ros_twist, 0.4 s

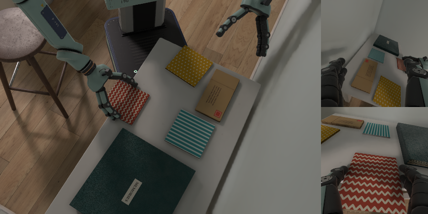R 576 -289 23, 54 55 -64, 74 -67 6, 142, tips 0 -84 177, 15 77 179, -15 83 177. L 570 167 241, 68 -57 -46, -45 -82 34, 152, tips 0 92 177, 15 -91 178, -15 -91 178. Camera 1110 -372 1150, -37 17 -91, 30 95 6

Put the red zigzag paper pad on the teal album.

right_twist: {linear: {x: -0.004, y: -0.010, z: 0.002}, angular: {x: 0.00, y: 0.00, z: -0.02}}
right_gripper: {position: 0.138}
right_thumb: {thumb_x: 0.000, thumb_y: -0.009, thumb_z: -0.003}
right_index: {index_x: 0.000, index_y: 0.000, index_z: 0.000}
right_middle: {middle_x: 0.000, middle_y: 0.010, middle_z: -0.004}
left_twist: {linear: {x: 0.000, y: 0.000, z: 0.000}, angular: {x: 0.00, y: 0.00, z: 0.00}}
left_gripper: {position: 0.152}
left_thumb: {thumb_x: 0.000, thumb_y: 0.000, thumb_z: 0.000}
left_index: {index_x: 0.000, index_y: 0.000, index_z: 0.000}
left_middle: {middle_x: 0.000, middle_y: 0.000, middle_z: 0.000}
